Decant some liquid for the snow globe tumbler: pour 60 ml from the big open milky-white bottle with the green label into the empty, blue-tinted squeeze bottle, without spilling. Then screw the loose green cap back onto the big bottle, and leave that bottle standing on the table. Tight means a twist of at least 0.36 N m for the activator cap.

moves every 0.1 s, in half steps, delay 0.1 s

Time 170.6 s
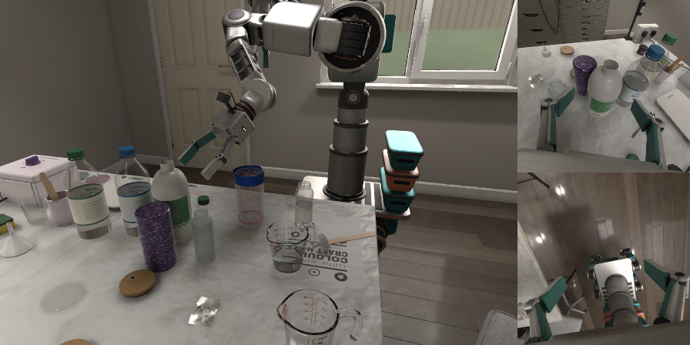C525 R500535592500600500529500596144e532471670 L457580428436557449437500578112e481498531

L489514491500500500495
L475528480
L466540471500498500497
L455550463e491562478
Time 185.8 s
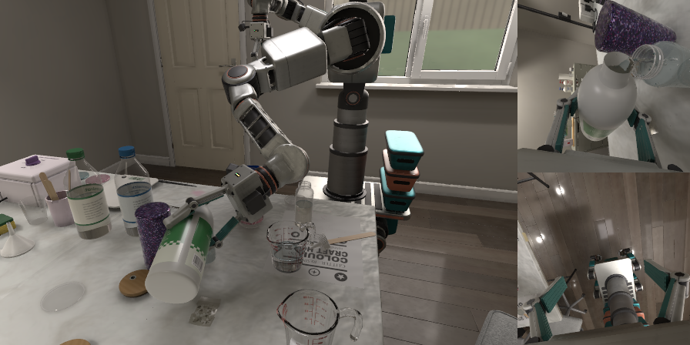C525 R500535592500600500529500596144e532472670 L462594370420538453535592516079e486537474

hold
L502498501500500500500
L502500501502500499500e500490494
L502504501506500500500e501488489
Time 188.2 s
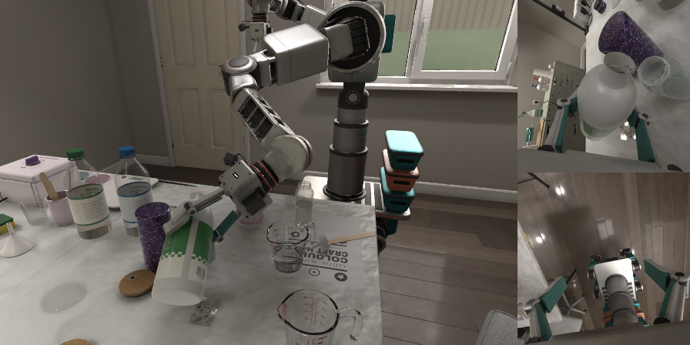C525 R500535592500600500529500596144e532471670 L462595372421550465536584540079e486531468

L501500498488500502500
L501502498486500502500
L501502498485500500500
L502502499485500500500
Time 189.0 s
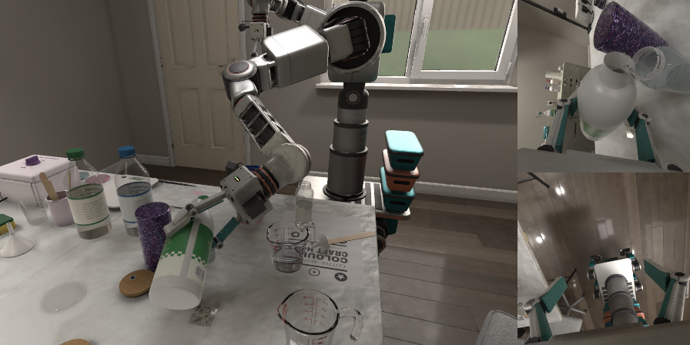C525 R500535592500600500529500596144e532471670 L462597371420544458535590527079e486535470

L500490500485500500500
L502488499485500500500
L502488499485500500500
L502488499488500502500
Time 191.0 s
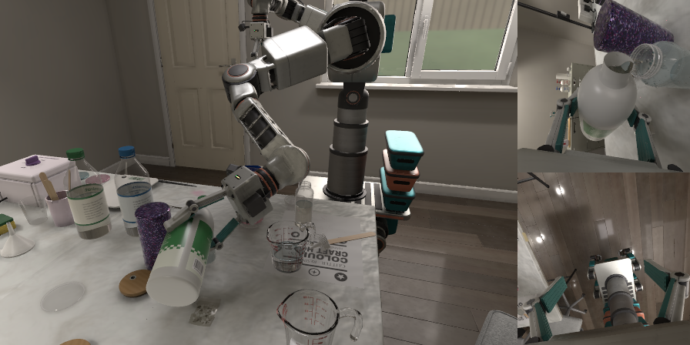C525 R500535592500600500529500596144e532471670 L462596371420542456535591523079e486536472

L503506503516500499500
L503500503516500499500
L501496504515500500500
L499492504513500500500
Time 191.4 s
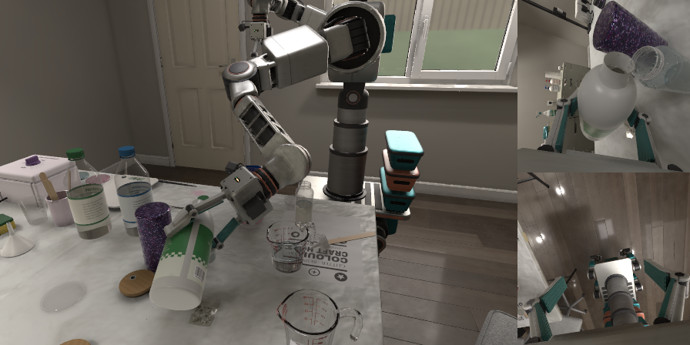C525 R500535592500600500529500596144e532471670 L462597371421547461535587533079e486534470

L499490504511500501500
L501488504510500499500
L503488503508500500500
L502490501506500500500
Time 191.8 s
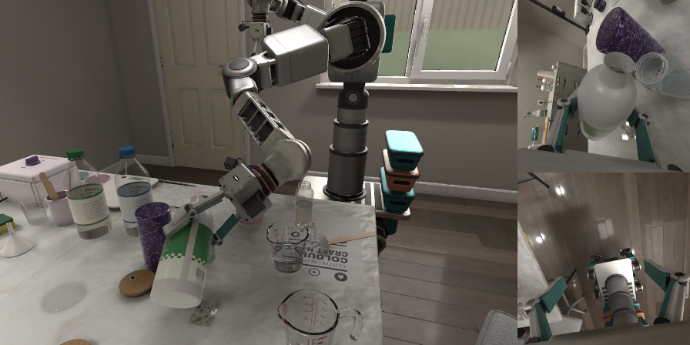C525 R500535592500600500529500596144e532471670 L462596372421550464536585539079e486532469

L502492501504500501500
hold
L501494502
hold
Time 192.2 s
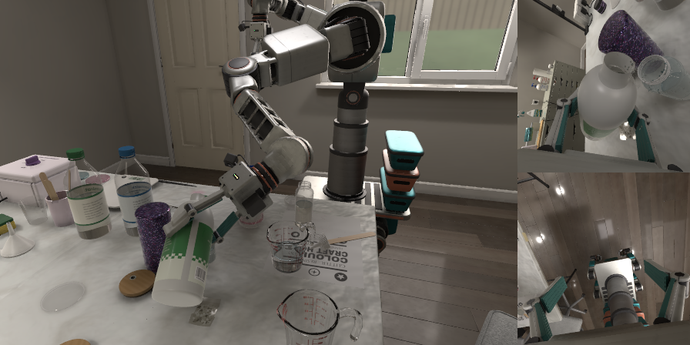C525 R500535592500600500529500596144e532471670 L462595372421551466536584541079e487531468

hold
hold
hold
L501496502496500499500
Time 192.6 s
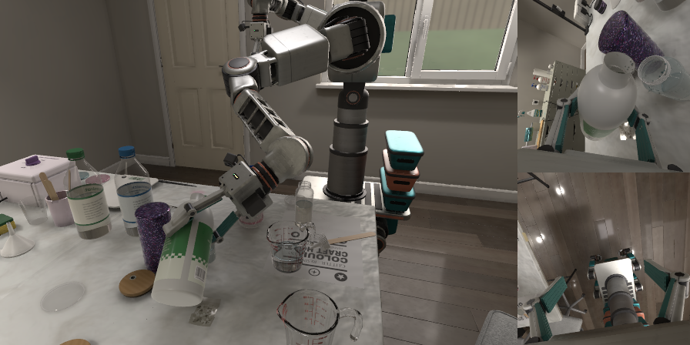C525 R500535592500600500529500596144e532471670 L462595372421551466536584541079e487531468

L500498500494500500500
L500498500492500500500
L502500499488500502500
L502500499485500500500
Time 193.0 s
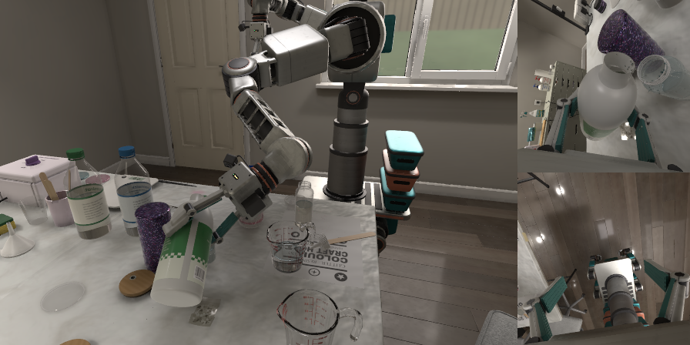C525 R500535592500600500529500596144e532471670 L462596372421549464536585539079e486532469

L503502497485500500500
L501500498485500500500
L501500498485500500500
L500496500485500500500
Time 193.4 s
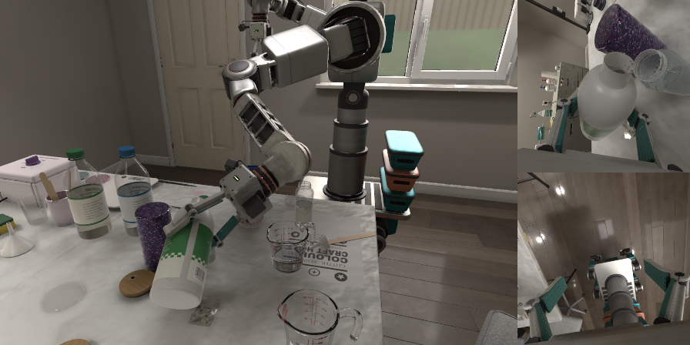C525 R500535592500600500529500596144e532471670 L462597371421546460535588532079e486534470

L500496500485500500500
L500494500486500502500
L502492499486500502500
L502490499485500500500
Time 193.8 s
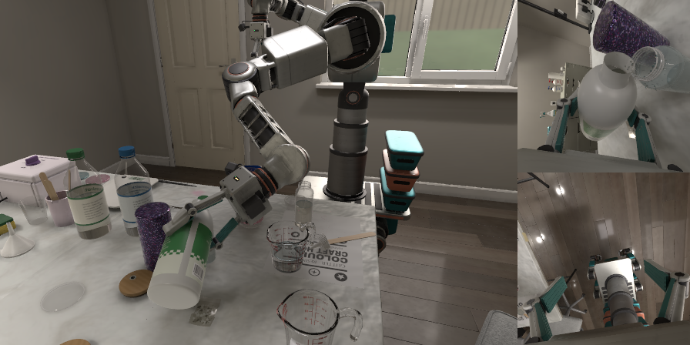C525 R500535592500600500529500596144e532471670 L462596371420543457535590525079e486535472

L502486499485500500500
L502486499485500500500
L502488499488500502500
L500490500490500501500
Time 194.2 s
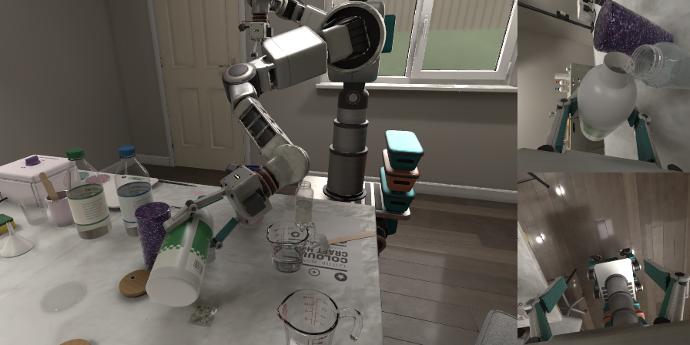C525 R500535592500600500529500596144e532471670 L462595370420539454535592518079e486536473

L501490502492500500500
hold
hold
hold
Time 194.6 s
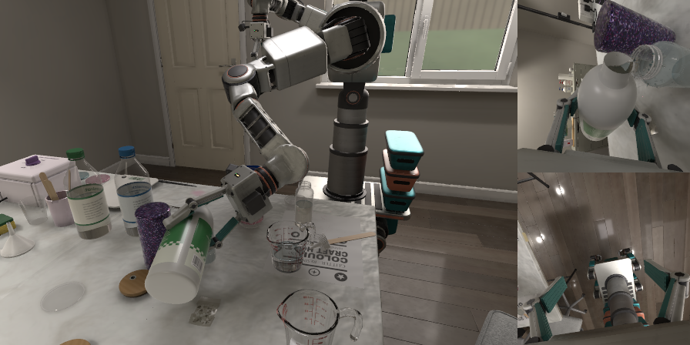C525 R500535592500600500529500596144e532471670 L462594371420538453535592516079e486537474

hold
hold
hold
hold
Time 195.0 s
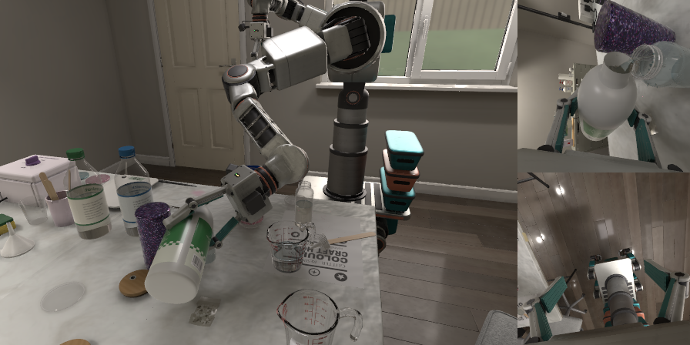C525 R500535592500600500529500596144e532471670 L462594370420538453535592516079e486537474

hold
L500498500500500500500
L501500502502500501500
L501504502508500500500
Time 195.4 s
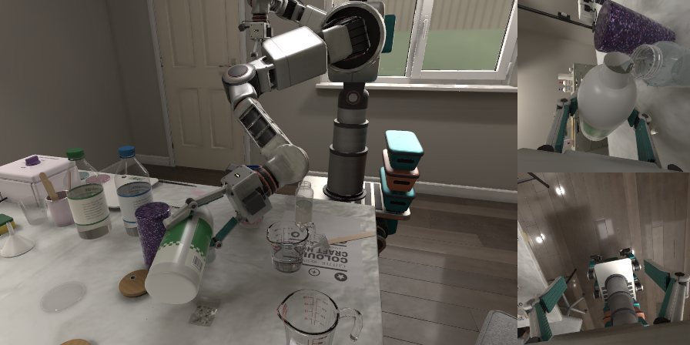C525 R500535592500600500529500596144e532471670 L462595370420539454535592517079e486537474

L502506501513500500500
L502506501515500500500
L501506504516500499500
L501504504516498499500
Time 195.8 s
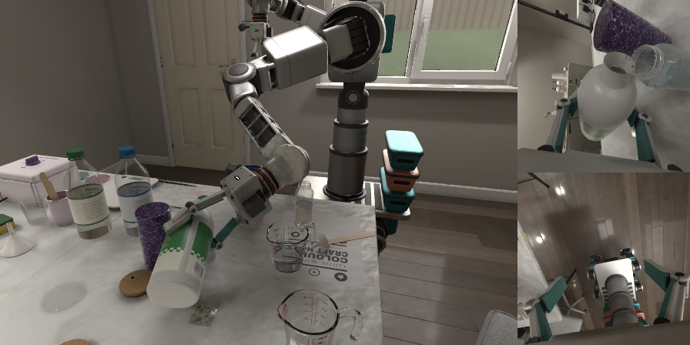C525 R500535592500600500529500596144e532471670 L462597371421544458535590527079e486535472

L501498504516498499500
L501494504515500500500
L501490504513500500500
L501488504508500500500
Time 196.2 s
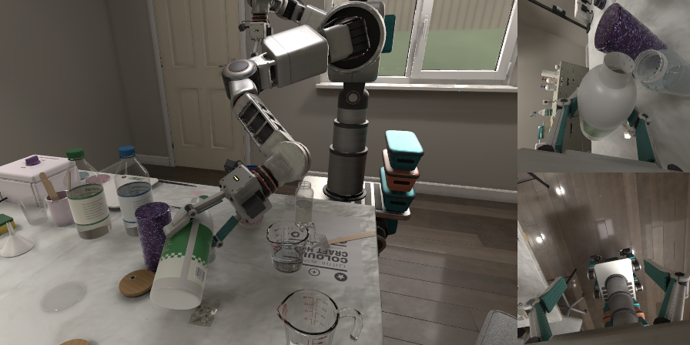C525 R500535592500600500529500596144e532471670 L462596371421548462536586536079e486533469

L501488504508500500500
L501490504506500500500
L501490504504500501500
L501492502502500501500
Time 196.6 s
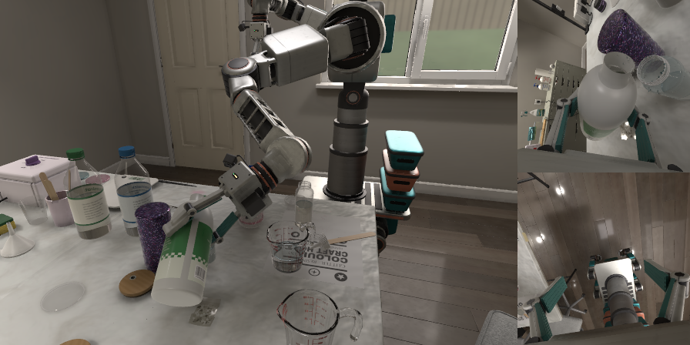C525 R500535592500600500529500596144e532471670 L462595372421550465536584541079e486532469

hold
hold
hold
L502494501500500500500
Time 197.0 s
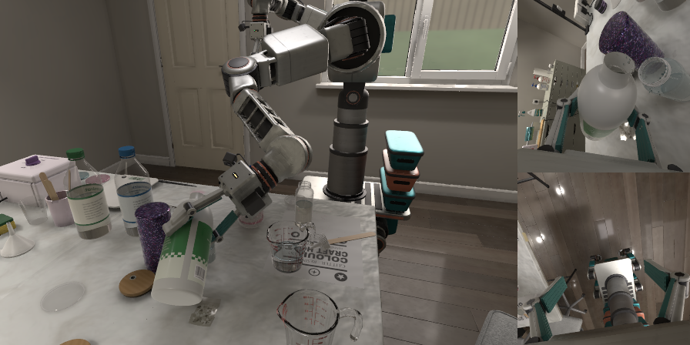C525 R500535592500600500529500596144e532471670 L462595372421551465536584541079e486531468

L503490503504500499500
L506476506511496501500
L509460514516490504500
L513436523521482506500
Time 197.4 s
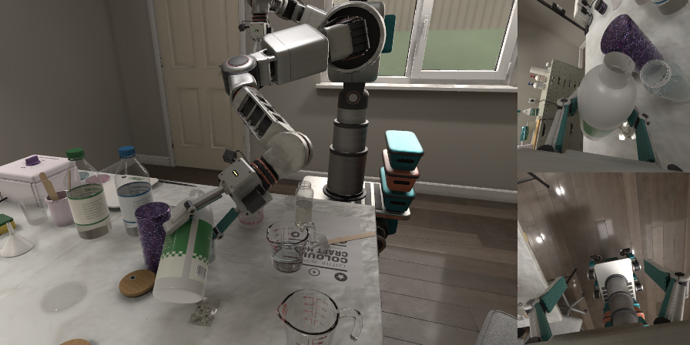C525 R500535592500600500529500596144e532471670 L463591373422553467534580549079e485529468

L514414533523472508500e470420538
L512396545526464509500
L507388558530460510500
L499390571532458509500
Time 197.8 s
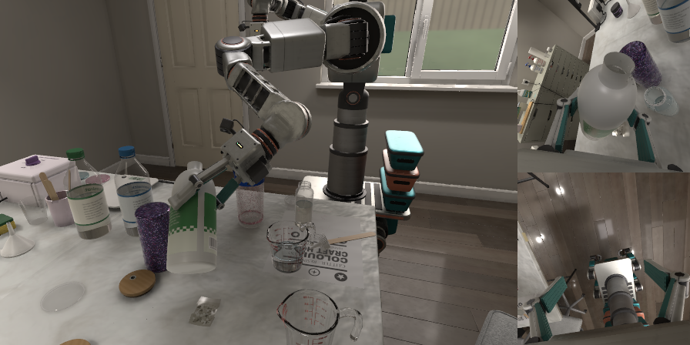C525 R500535592500600500529500596144e532471670 L465577380427556461520572566079e480513478

L492396582534458508500
L480408592535456510500
L472422601535456510500
L461444606533456513500
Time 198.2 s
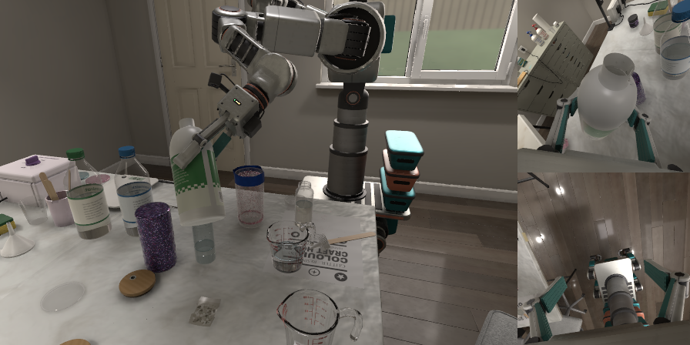C525 R500535592500600500529500596144e532471670 L462562394435561455496556583079e478494498

L454466608534458515500
L447498606535458519500
L445526600534460521500e524478599
L447560585531462526500e515508577
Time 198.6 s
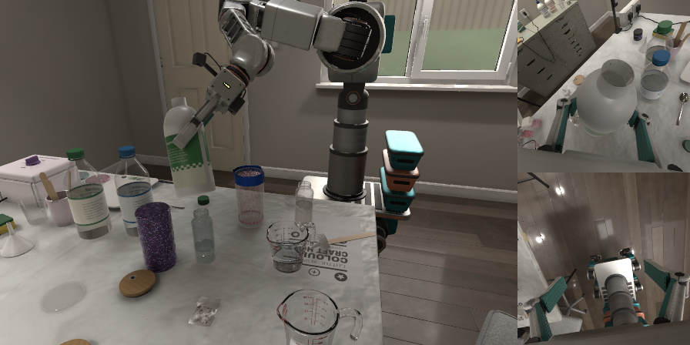C525 R500535592500600500529500596144e532471670 L453561414441565453466533588079e481486521

Re501500502 L450584568530464529500e504542553
L458606548526468530500e495574533
L465614529521472529500e491596517
L477614513517476528500e490602501
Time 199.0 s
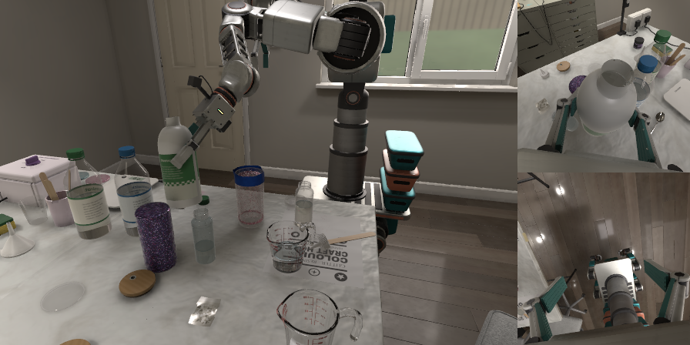C525 R500535592500600500529500596144e532471670 L446577422439562451447514584079e481496528

L485604500512480526500e495612504
L494586495508486519500e501606504
L499566496505490511500e506584505
L500542500e505550503
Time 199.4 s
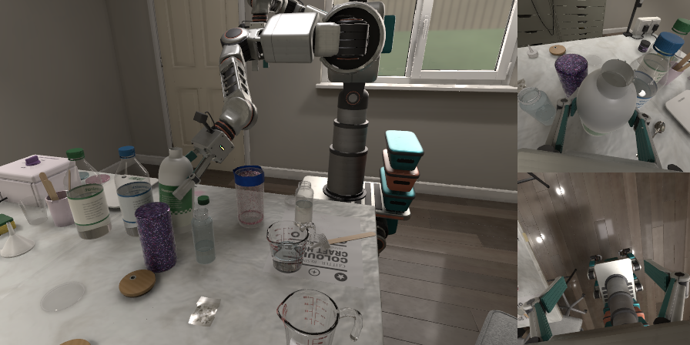C525 R500535592500600500529500596144e532471670 L443594422436557448438502579079e481515529

L500524500501498502500e504530499
Le501514498
hold
L502510501
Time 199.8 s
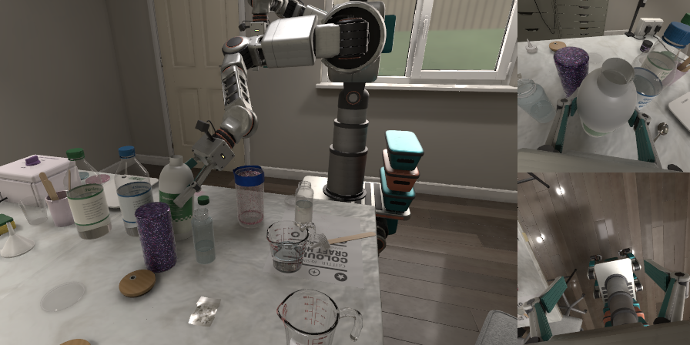C525 R500535592500600500529500596144e532471670 L443596421436556447437501578079e481518529

hold
hold
L500498500498500501500
hold
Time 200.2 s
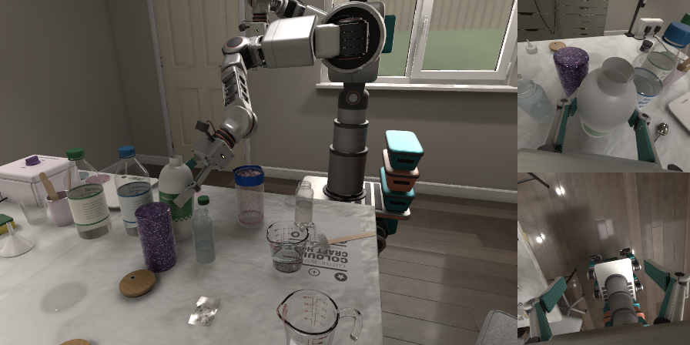C525 R500535592500600500529500596144e532471670 L443596421436556447437501578079e481518529

hold
hold
L501498502498500501500
hold
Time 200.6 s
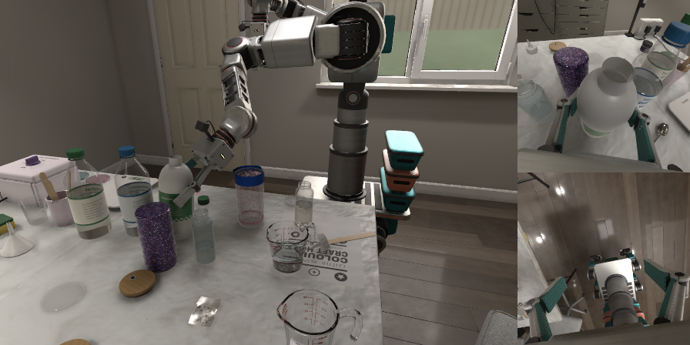C525 R500535592500600500529500596144e532471670 L443596421436555447437502578079e481518530

hold
hold
L502498499
L501498502498500501500
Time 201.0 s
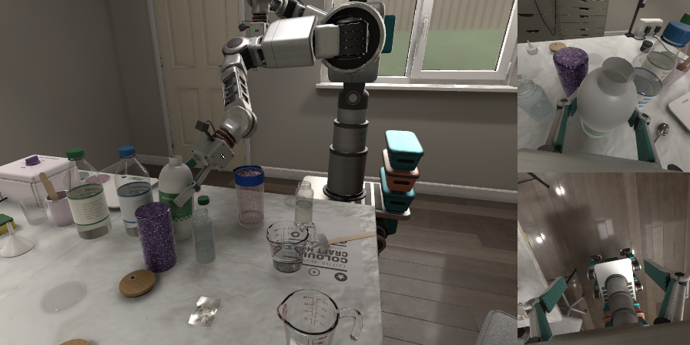C525 R500535592500600500529500596144e532471670 L443596422436555447437502578079e481519530

hold
hold
hold
hold
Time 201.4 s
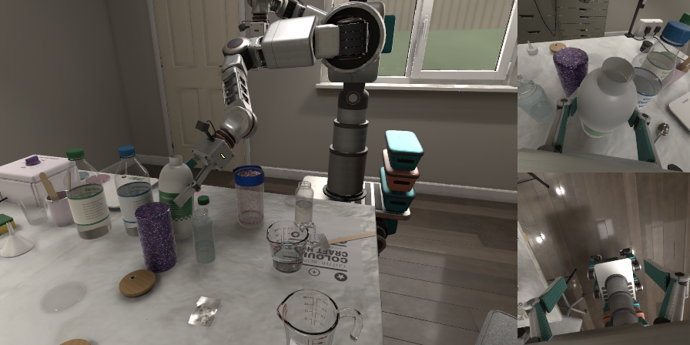C525 R500535592500600500529500596144e532471670 L443596422436555446437502578079e481519531

L499500498502500499525
hold
hold
hold
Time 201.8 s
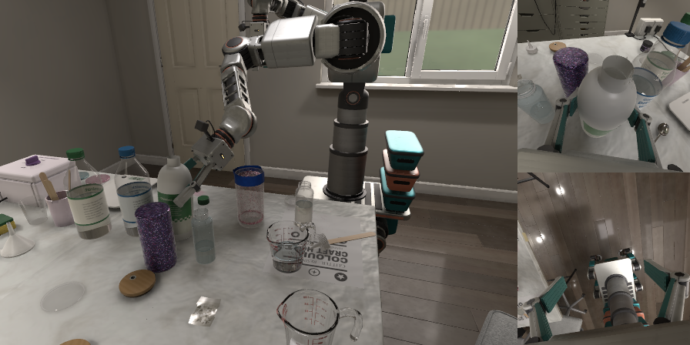C525 R500535592500600500529500596144e532471670 L443596421436556447437502578102e481518530

hold
hold
L502500501
L511498507504500499500
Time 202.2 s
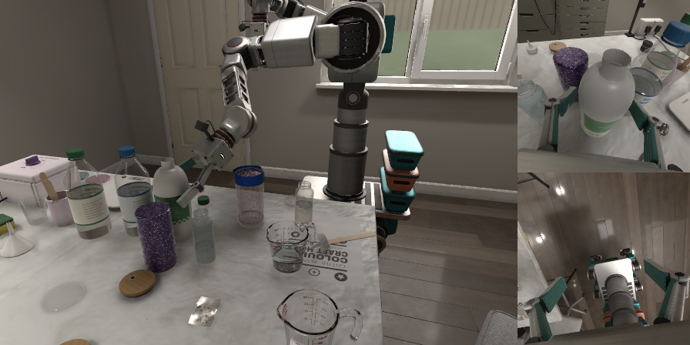C525 R500535592500600500529500596144e532471670 L443596422436556447437502578105e481518530

L521492514
L535474527
L545460537506500500497
L542462542518498499500
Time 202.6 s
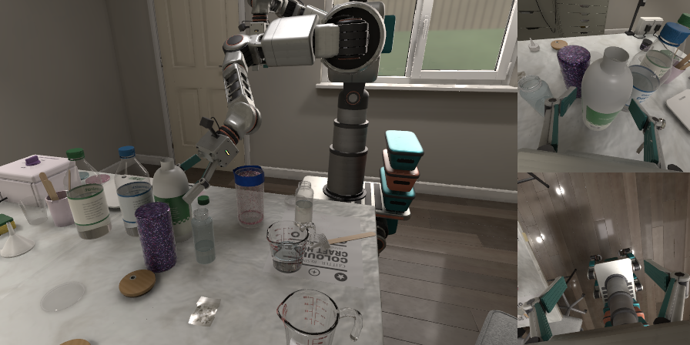C525 R500535592500600500529500596144e532471670 L449591426436557449437500578104e482515533

L536478541534496496489
L528500544550498485500
L524516551556506472492
L520522559547518456500e499366415
